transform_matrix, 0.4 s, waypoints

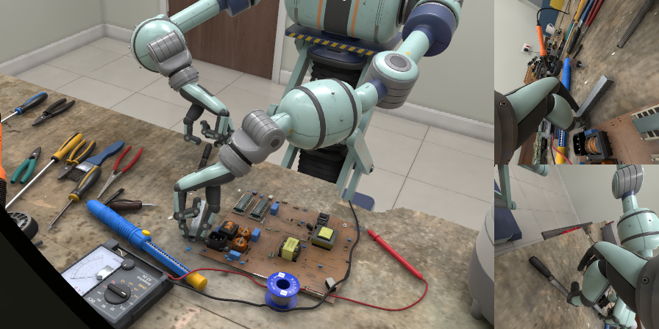R 582 -100 815, 41 13 -90, -32 95 0, 14, tips 17 26 107, 17 67 107, 6 43 74, -10 40 66. L 788 -7 778, 47 17 -87, -33 94 0, 3, tips 16 -32 124, 16 -58 125, 7 -44 66, -10 -42 58. Camera 1389 364 1403, -76 -34 -56, -45 89 7
right matrix: -0.854 -0.318 0.412 0.582 -0.289 0.948 0.134 -0.100 -0.433 -0.005 -0.901 0.815; gripper: 0.014; thumb: 0.017 0.026 0.107; index: 0.017 0.067 0.107; middle: 0.006 0.043 0.074; ring: -0.010 0.040 0.066
left matrix: -0.818 -0.334 0.469 0.788 -0.291 0.942 0.166 -0.007 -0.497 -0.001 -0.868 0.778; gripper: 0.003; thumb: 0.016 -0.032 0.124; index: 0.016 -0.058 0.125; middle: 0.007 -0.044 0.066; ring: -0.010 -0.042 0.058

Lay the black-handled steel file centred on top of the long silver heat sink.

right matrix: -0.856 -0.327 0.401 0.553 -0.300 0.945 0.131 -0.118 -0.421 -0.008 -0.907 0.792; gripper: 0.015; thumb: 0.017 0.025 0.107; middle: 0.006 0.043 0.073; ring: -0.010 0.040 0.065
left matrix: -0.818 -0.334 0.469 0.788 -0.290 0.942 0.166 -0.007 -0.497 -0.001 -0.868 0.778; gripper: 0.000; thumb: 0.016 -0.038 0.122; index: 0.017 -0.052 0.123; middle: 0.007 -0.044 0.067; ring: -0.011 -0.041 0.061
